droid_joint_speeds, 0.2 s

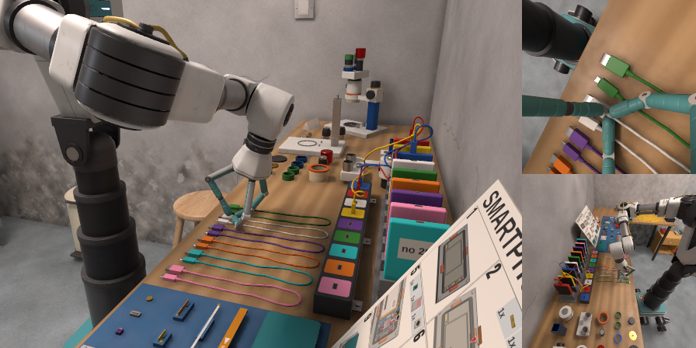R joints 78 31 -103 119 90 -78 92, 347 -22 -17, -34 3 -94, 94 -6 -34, 8, tips 0 -13 166, 6 4 167, -9 5 167. Torso joints 377. Base. Camera 611 -766 409, -23 90 -36, 97 25 -1

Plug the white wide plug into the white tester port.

[0.00, 0.00, 0.00, 0.00, 0.00, 0.00, 0.00, 0.98, 0.000, -0.019, -0.003, -0.005, -0.003, 0.000, 0.000, 0.000, 0.000, 0.000, 0.000, 0.000, 0.00]
